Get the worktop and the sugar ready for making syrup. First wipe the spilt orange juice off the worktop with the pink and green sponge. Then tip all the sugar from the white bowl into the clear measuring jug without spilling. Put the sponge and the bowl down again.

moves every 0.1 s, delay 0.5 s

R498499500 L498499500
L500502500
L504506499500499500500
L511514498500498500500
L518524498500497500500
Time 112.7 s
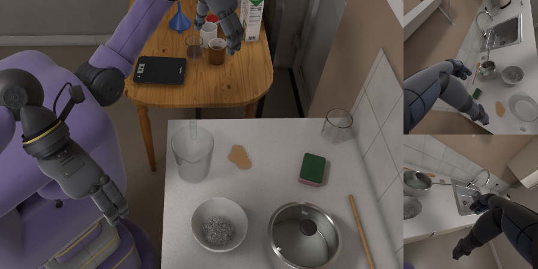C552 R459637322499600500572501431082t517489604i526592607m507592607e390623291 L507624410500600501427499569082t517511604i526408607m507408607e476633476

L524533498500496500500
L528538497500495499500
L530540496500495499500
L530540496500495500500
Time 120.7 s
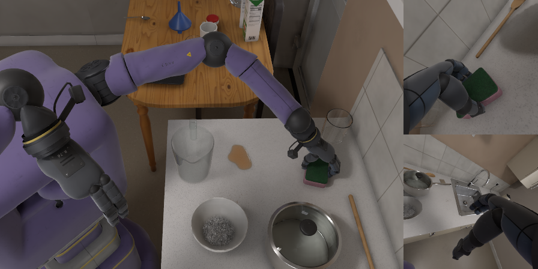C552 R459637322499600500572501431082t517489604i526592607m507592607e390623291 L586738400500600500404500527055t517496606i526425607m507425607e508659442

Li500516496m500509498
Lt501487497i500512498m500507499
Lt500493499i500509499m500505500
Lt500496499i500507499
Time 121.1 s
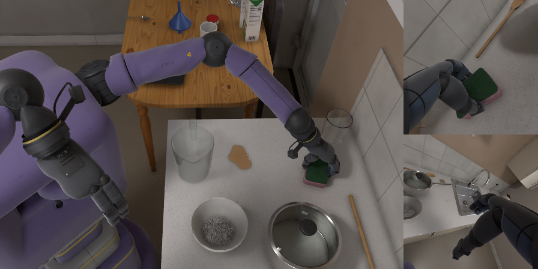C552 R459637322499600500572501431082t517489604i526592607m507592607e390623291 L586738400500600500404500527048t517492606i526428607m507428607e508659442

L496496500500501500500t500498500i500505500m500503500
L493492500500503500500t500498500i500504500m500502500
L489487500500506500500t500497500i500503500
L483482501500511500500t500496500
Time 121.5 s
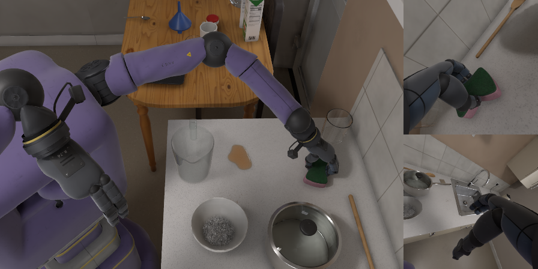C552 R459637322499600500572501431082t517489604i526592607m507592607e390623291 L586738400500600500404500527030t517481605i526435606m507435606e508659442

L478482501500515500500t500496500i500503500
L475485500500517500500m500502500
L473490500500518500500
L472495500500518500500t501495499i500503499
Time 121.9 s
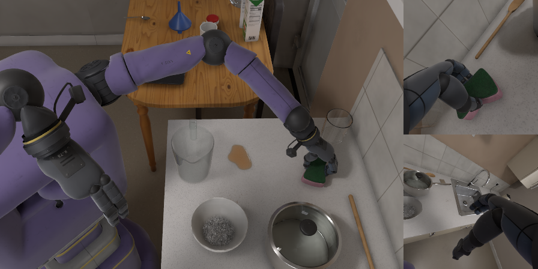C552 R459637322499600500572501431082t517489604i526592607m507592607e390623291 L585736399500600500405500530037t517487606i526434607m507434607e507658444

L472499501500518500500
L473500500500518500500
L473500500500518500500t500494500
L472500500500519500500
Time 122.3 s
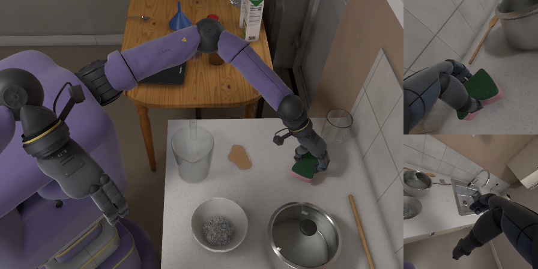C552 R459637322499600500572501431082t517489604i526592607m507592607e390623291 L576730399500600500414500551040t516489606i526433607m507433607e503657455

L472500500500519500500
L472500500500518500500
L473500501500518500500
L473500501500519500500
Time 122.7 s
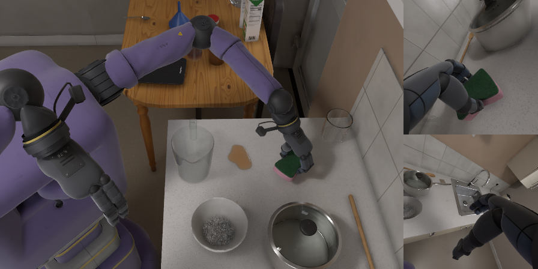C552 R459637322499600500572501431082t517489604i526592607m507592607e390623291 L565730399500600500431501572042t517491606i526433607m507433607e499662465

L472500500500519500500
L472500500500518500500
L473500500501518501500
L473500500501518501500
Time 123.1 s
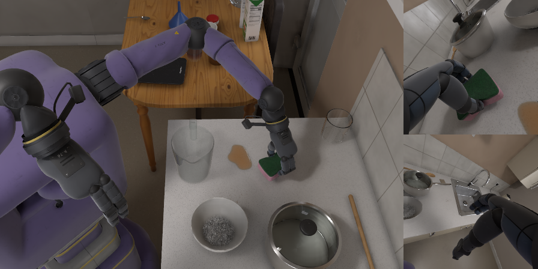C552 R459637322499600500572501431082t517489604i526592607m507592607e390623291 L554730399501600499453501588042t516491606i526433607m507433607e495668472

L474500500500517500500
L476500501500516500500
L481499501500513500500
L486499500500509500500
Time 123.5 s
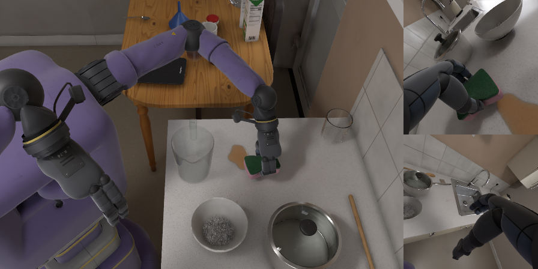C552 R459637322499600500572501431082t517489604i526592607m507592607e390623291 L543731400501600499479501598042t516491606i526433607m507433607e492674476

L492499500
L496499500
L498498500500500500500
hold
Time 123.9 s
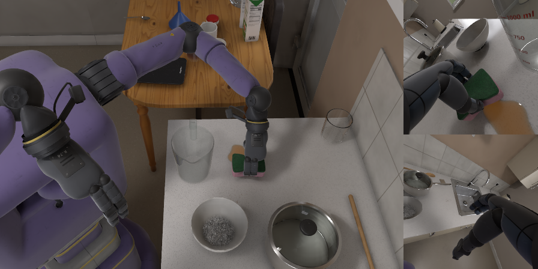C552 R459637322499600500572501431082t517489604i526592607m507592607e390623291 L533732400500600500504500600042t516491606i526433607m507433607e490676478

hold
L498502500
L499507500
L499513501
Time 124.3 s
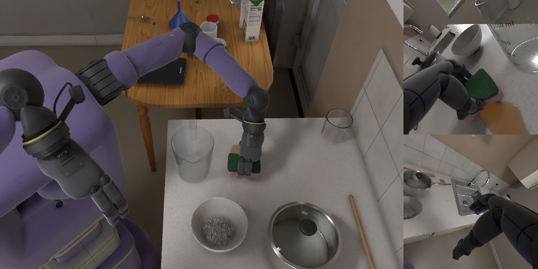C552 R459637322499600500572501431082t517489604i526592607m507592607e390623291 L531732400500600500509500600042t516491606i526433607m507433607e489677478

L499516503
L498512508
L497506513
L497504519
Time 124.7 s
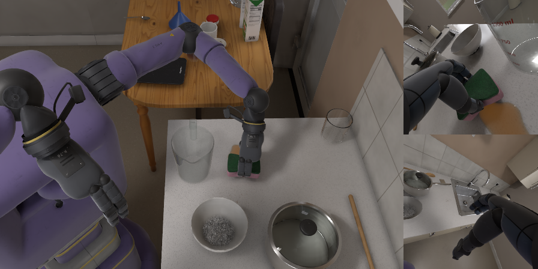C552 R459637322499600500572501431082t517489604i526592607m507592607e390623291 L531733400500600500509500600042t516491606i526433607m507433607e489677478

L496503524e486517511
L496502526
L495502527
L495502527
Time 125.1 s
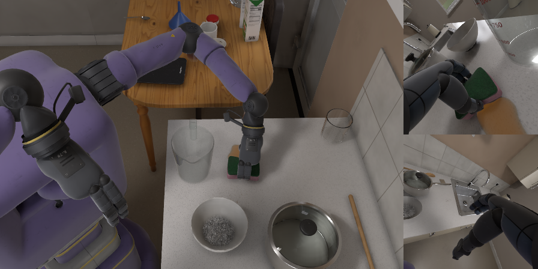C552 R459637322499600500572501431082t517489604i526592607m507592607e390623291 L531738401500600499509501600042t516491606i526432607m507432607e490677478

L495502527
L496501527
L496501527
L495502525
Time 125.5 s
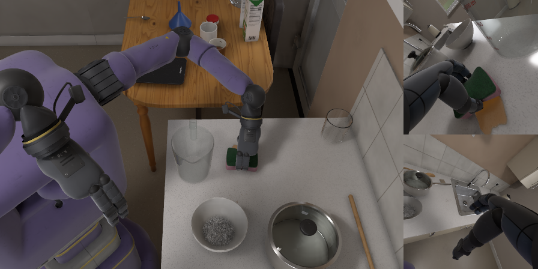C552 R459637322499600500572501431082t517489604i526592607m507592607e390623291 L530739410501600499509501600042t516490606i526432607m507432607e483685483

L493502521
L491501511
L490501500
L493501489e505494499
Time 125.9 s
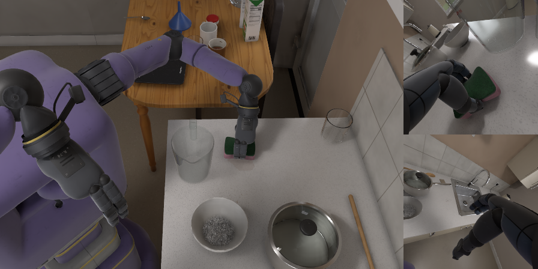C552 R459637322499600500572501431082t517489604i526592607m507592607e390623291 L529739421501600499509501600042t516490606i526432607m507432607e476691487

L496501480
L499501476
L500500474
L500500474
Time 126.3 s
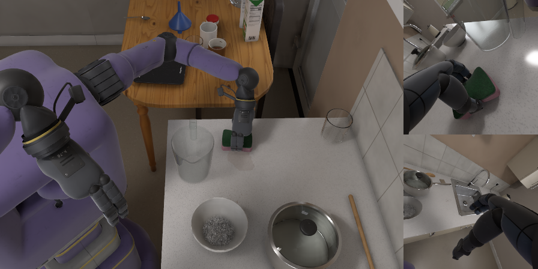C552 R459637322499600500572501431082t517489604i526592607m507592607e390623291 L527739427501600499509501600042t516490606i526432607m507432607e471695489

L500500475
L500500475
L501500475
L501499475
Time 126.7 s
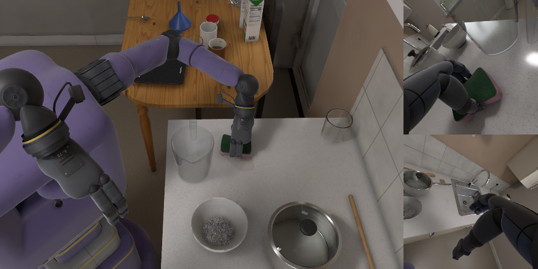C552 R459637322499600500572501431082t517489604i526592607m507592607e390623291 L526739419500600500509500600042t516492606i526434607m507434607e474692488

L500497478
L501493483500499500500
L504489490500496500500
L511487496499492500500
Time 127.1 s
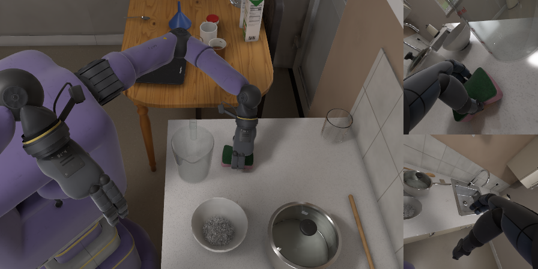C552 R459637322499600500572501431082t517489604i526592607m507592607e390623291 L527739408500600500509500600042t516492606i526434607m507434607e481687484

L517487499499487500500
L522489500500484500500
L524491500500482499500
L524491501500481499500
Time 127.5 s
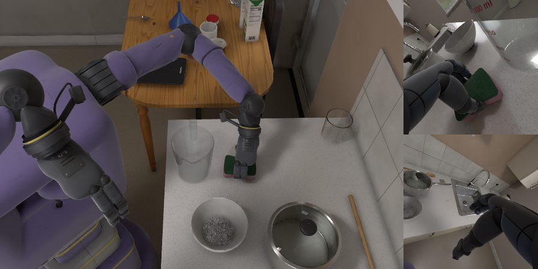C552 R459637322499600500572501431082t517489604i526592607m507592607e390623291 L528738400500600501508499600042t516492606i526433607m507433607e488679479

L524491501500482500500
L524491501500482500500
L522492500500483499500
L516493500500487499500
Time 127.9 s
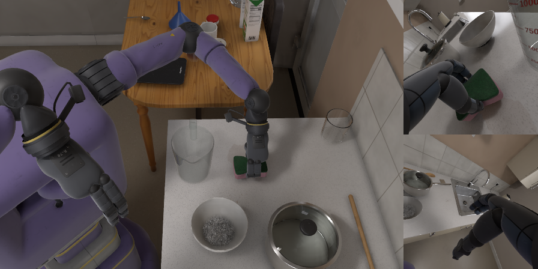C552 R459637322499600500572501431082t517489604i526592607m507592607e390623291 L537734399500600500488500599042t516492606i526433607m507433607e490677478

L510495500500492500500
L504497501500496500500
hold
hold
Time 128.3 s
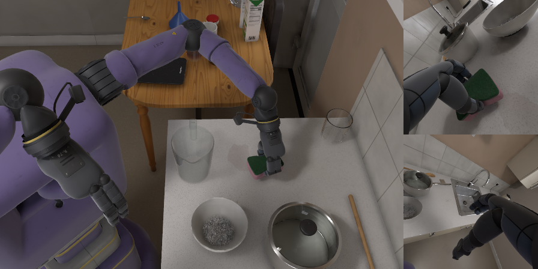C552 R459637322499600500572501431082t517489604i526592607m507592607e390623291 L548731400500600500462500592042t516491606i526433607m507433607e492673476

hold
L501498500500498500500
L504498500500496500500
L509499500500492500500
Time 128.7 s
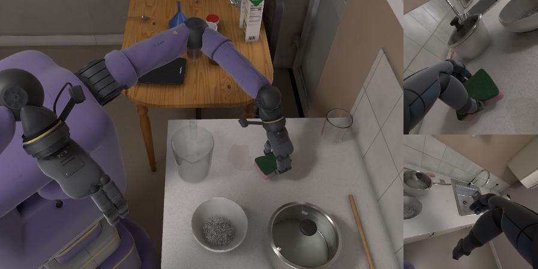C552 R459637322499600500572501431082t517489604i526592607m507592607e390623291 L553730400500600500452500588042t516491606i526433607m507433607e494670474

L514500500500488500500e507492491
L519499500500485499500
L521499501500483499500
L521498500500483499500
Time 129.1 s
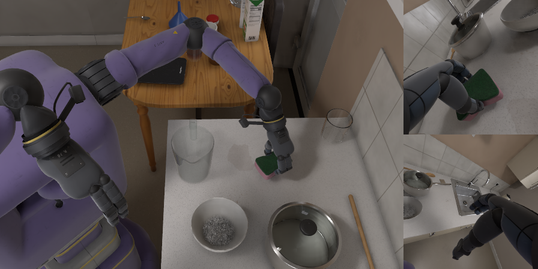C552 R459637322499600500572501431082t517489604i526592607m507592607e390623291 L553730400500600500450500587042t516491606i526433607m507433607e494670473

L521499500500483500500
L522499500500482500500
L522499501500482500500
L521499501500483499500
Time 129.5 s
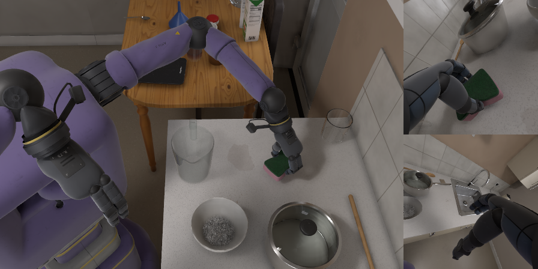C552 R459637322499600500572501431082t517489604i526592607m507592607e390623291 L561730400500600500435500576042t516491606i526433607m507433607e496667470

L520501501500484499500
L517504500500487500500
L514507500500490500500
L509510500500494499500
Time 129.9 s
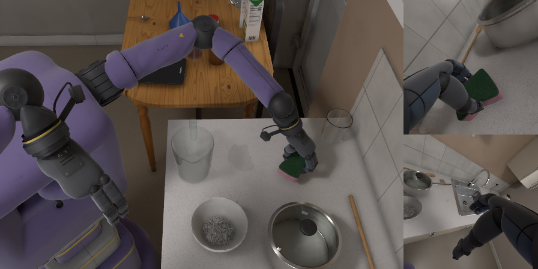C552 R459637322499600500572501431082t517489604i526592607m507592607e390623291 L571731400500600500417500556042t516491606i526433607m507433607e500660462

L505511500500497499500
L502508500
L500504500
L498501500
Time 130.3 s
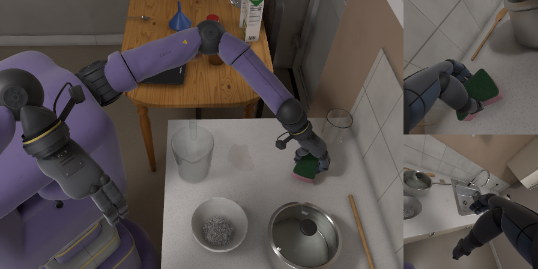C552 R459637322499600500572501431082t517489604i526592607m507592607e390623291 L580733400500600500407500537042t516491606i526433607m507433607e504657453

hold
hold
hold
Lt501495500i500501500m500501500
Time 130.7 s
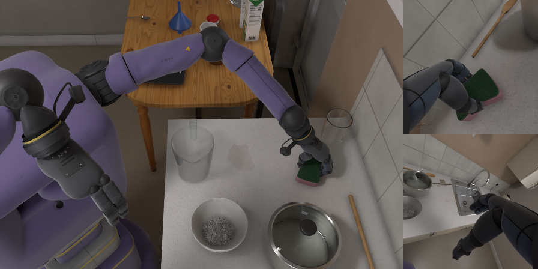C552 R459637322499600500572501431082t517489604i526592607m507592607e390623291 L582738400500600500406500533042t516491606i526433607m507433607e506658448

Lt500502500i500493500m500493500
Lt501510500i500485500m500485500
Lt501512499i500485499m500485499
Lt501510500i500487499m500487499
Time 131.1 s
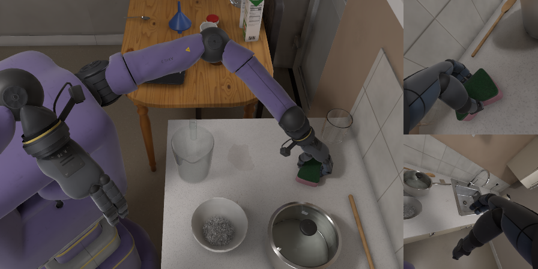C552 R459637322499600500572501431082t517489604i526592607m507592607e390623291 L582738400500600500406500533042t516491606i526433607m507433607e506659447

Li500494499m500494499
Lt500502500i500498500m500498500
Lt500499500
Li500501500m500501500
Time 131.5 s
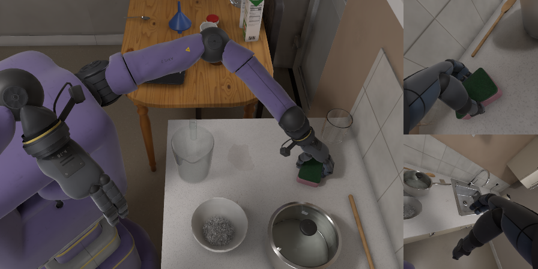C552 R459637322499600500572501431082t517489604i526592607m507592607e390623291 L582738400500600500406500534060t516498606i526423607m507423607e506659447

hold
hold
hold
R500503501500498499500t500505501i500494500m500494500 L498494500t500501500i500498500m500498500
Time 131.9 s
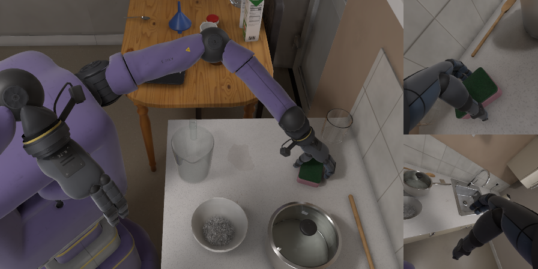C552 R459637322499600500572501431082t517489604i526592607m507592607e390623291 L582738400500600500406500534076t517506606i526414606m507414606e506659447

R502508503500496498500t500511501i500488500m500488500e498502495 L498490500
R505517505500493496500t500511501i500488500m500488500e499506491 L498483500
R508524507499489495500t500513500i500488500m500488500 L497476501e496495508
R511531508499486494500t500512500i500488500m500488500 L493468502e494494514
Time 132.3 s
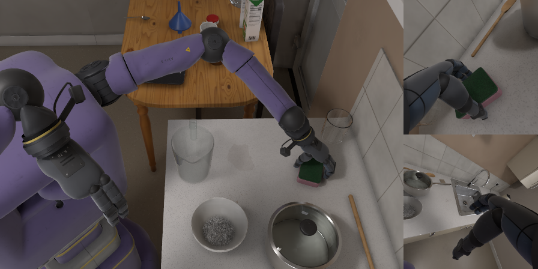C552 R459637322499600500572501431082t517489604i526592607m507592607e390623291 L582738400500600500406500534074t517505606i526415606m507415606e506659447

R513533509499485493500t500503500i500498500m500499500 L489463504
R513535509499484493500t500512500i500492499m500495500 L482458507
R513535510499484493500t500503500i500498500m500499500 L477456509500500501500
R513535510500484493500t501513499i500490499m500494500 L473454510
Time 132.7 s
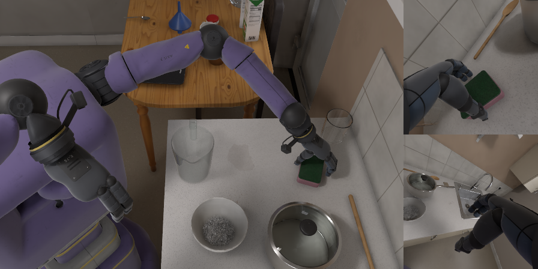C552 R461643323503600500577498437065t517500606i526580607m507580607e389624289 L582733400500600500406500534077t517506606i526413606m507413606e506657448

R514535509500484493500t500499500i500498500m500498500 L471453511
R514536509499484493500t500507499i500494499m500496499 L470453511
R514536509499484492500t499496500i500501500m500501500 L470453512
R514535509499485492500i500501500m500501500 L470453512
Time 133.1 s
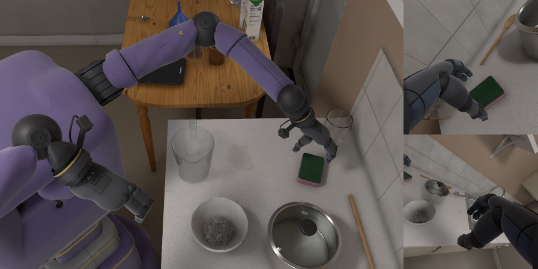C552 R468658327512599500589489456046t517511606i526572607m507572607e392633282 L577717402501600500406501534077t517506606i526413606m507413606e501654457

R514535508499485493500 L470453512
R514535509499484493500 L469452512
R514535509500484493500 L470453511
R514535509500484493500 L472457510500501501500
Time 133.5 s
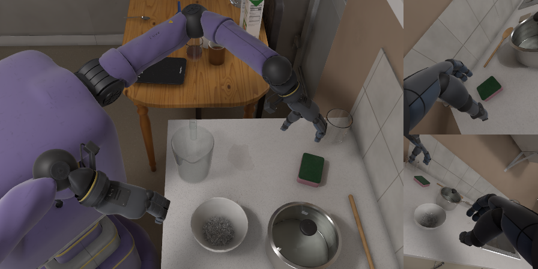C552 R475674332522597503595479479035t517516605i526567606m507567606e394645277 L566698407501600500406501533077t517506606i526413606m507413606e494657471

R514536509499485493500 L476462509
R514536509499485492500 L482472507
R514534508499485492500 L488482505
R513532507499486494500 L494491502
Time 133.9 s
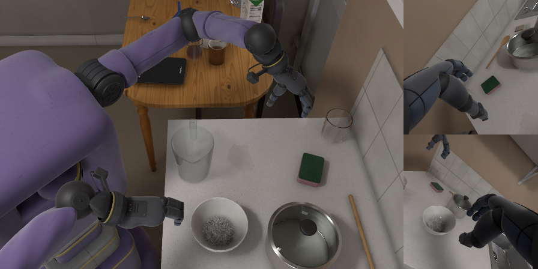C552 R482690336531595508595469502041t516512605i526569606m507569606e396659274 L554678412501600500406501533077t517506606i526413606m507413606e491664476

R512527507500487495500
R508519506500491496500 L498498500
R504512503500495497500
R501505501500497498500
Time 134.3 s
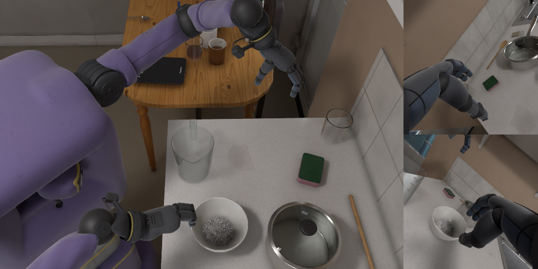C552 R489706340538591515588459524041t516512605i526569606m507569606e398672274 L546664415500600500406500534077t517506606i526413606m507413606e490662477

hold
R498498500
hold
R499499500t500505500i500495500m500495500
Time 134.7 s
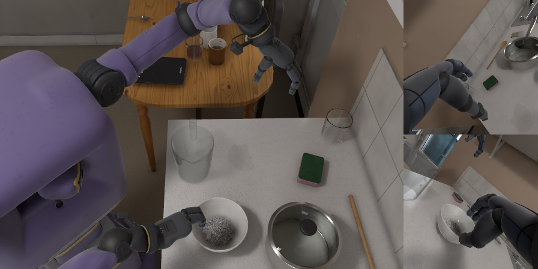C552 R494716343541589520580454538041t516512605i526569606m507569606e400679277 L545663415500600500406500534077t517506606i526413606m507413606e489660477

R500504501
R501510502t500505500i500495500m500495500
R502517502t500504500i500495500m500495500
R503521503t500504500i500496500m500496500
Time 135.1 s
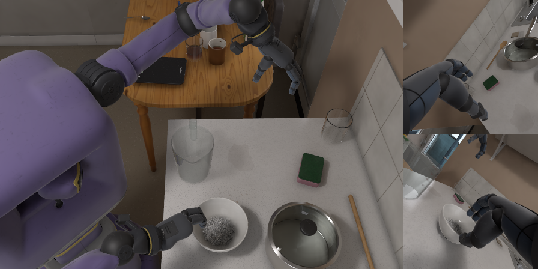C552 R494717343542588521579453540041t516512605i526569606m507569606e400680277 L545663415500600500406500534077t517506606i526413606m507413606e489660477

R504523503t501500500i500499500m500500501
R504522503t501506499i500495499m500498500
R503519502t500502500i500499500m500499500
R502514502t500506499i500495499m500497499
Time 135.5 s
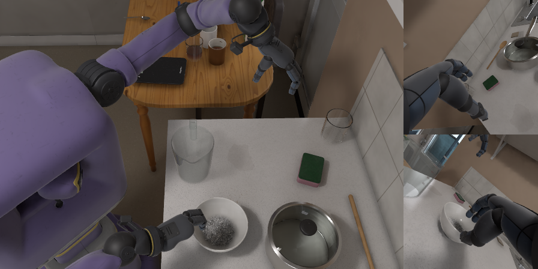C552 R495721343542588521579453539031t516517605i526564606m507564606e400681278 L545663415500600500406500534077t517506606i526413606m507413606e489660477

R500506501t501512497i500491497m500496499
R499501500t500499500i500501500m500501500
Ri500503501
Rt499492502
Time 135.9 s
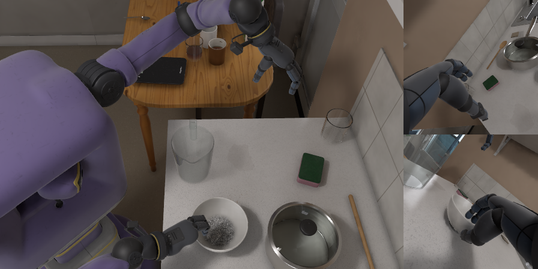C552 R497731344542588521579453539024t517521605i526560606m507560606e402689281 L545663415500600500406500534077t517506606i526413606m507413606e489660477

Rt499496501
hold
R497498500
R497497500
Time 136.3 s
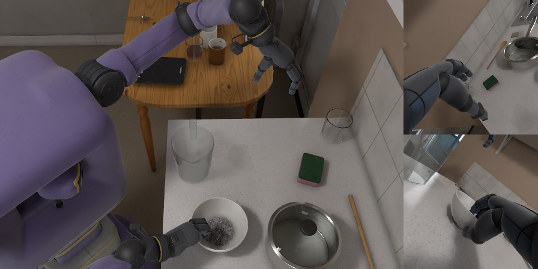C552 R498734345542588521579453540016t517525604i526557606m507557606e402692282 L545663415500600500406500534077t517506606i526413606m507413606e489660477

hold
hold
hold
Rt500506500i500495500m500495500
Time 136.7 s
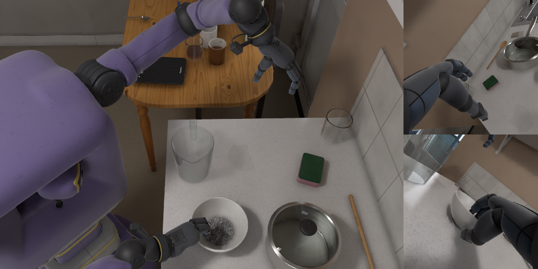C552 R498734345542588521579453540024t516520606i526560606m507560606e402692282 L545663415500600500406500534077t517506606i526413606m507413606e489660477

hold
Rt500506500i500495500m500495500
Rt500505500i500495500m500495500
Rt500504500i500495500m500495500
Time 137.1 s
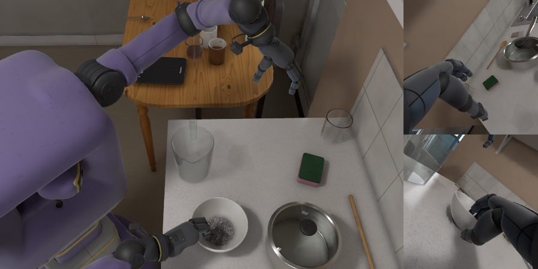C552 R497734345542588521579453539024t516520606i526560606m507560606e402691282 L545663415500600500406500534077t517506606i526413606m507413606e489660477

Rt500499500i500495500m500495500
Ri500495500m500495500
Ri500495500m500495500
Ri500495500m500495500
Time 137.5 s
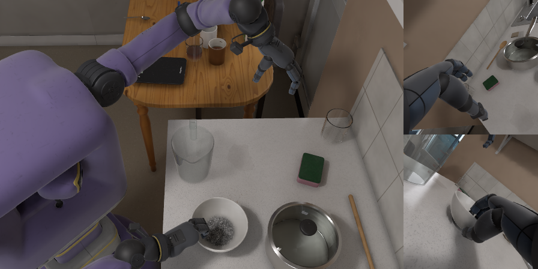C552 R497734345542588521579453540014t517525606i526555606m507555606e402691282 L545663415500600500406500534077t517506606i526413606m507413606e489660477

Rt501506499i500498499m500499500
Rt502516496i500493496m500497498
Rt503524491i500487492m500494496
Rt503525490i500485491m500492496
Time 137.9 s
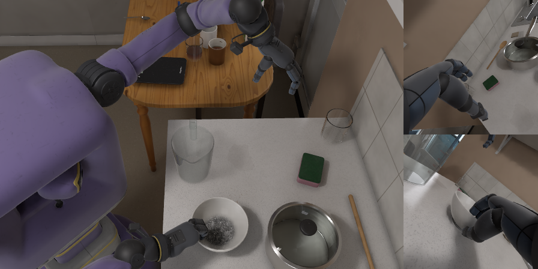C552 R497734345542588521579453540007t516525606i526549606m507549606e402691282 L545663415500600500406500534077t517506606i526413606m507413606e489660477

Rt502523490i500483490m500491495
Rm500491496
hold
hold
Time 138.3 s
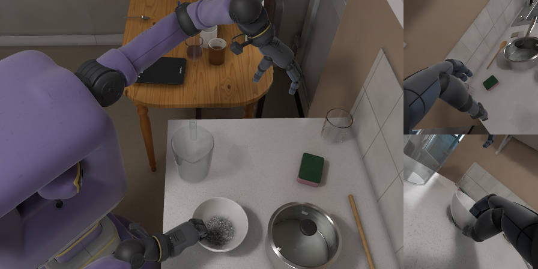C552 R497734345542588521579453539002t517529605i526547606m507547606e402691282 L545663415500600500406500534077t517506606i526413606m507413606e489660477

hold
hold
R497499500
hold
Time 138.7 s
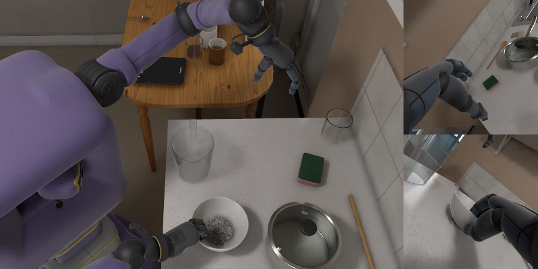C552 R497734345542588521579453539000t517531605i526546606m507546606e402692282 L545663415500600500406500534077t517506606i526413606m507413606e489660477

hold
hold
R498496501
R498492501
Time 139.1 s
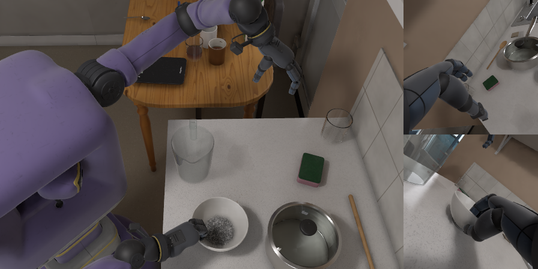C552 R497734345542588521579453539000t517531605i526546606m507546606e402692282 L545663415500600500406500534077t517506606i526413606m507413606e489660477

R498485501
R497480501
R496474502501500501500
R496468504502499502500
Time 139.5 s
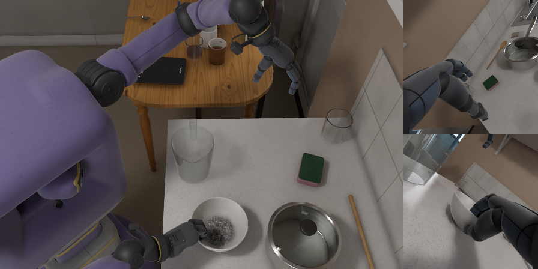C552 R497734345542588521579453539000t517531605i526546606m507546606e402692282 L545663415500600500406500534077t517506606i526413606m507413606e489660477

R495461506503499502500
R494457508504498501500t503520492m500490495
R494458508504498502500
R494461507504499502500
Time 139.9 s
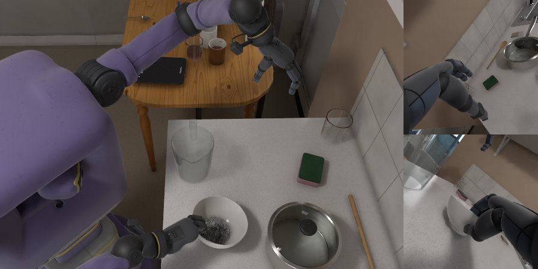C552 R497728345542588521579453539000t516532604i526546606m507546606e402688281 L545663415500600500406500534077t517506606i526413606m507413606e489660477

R495470506503499501500
R496480504503499500500
R497489502 L498499500
hold
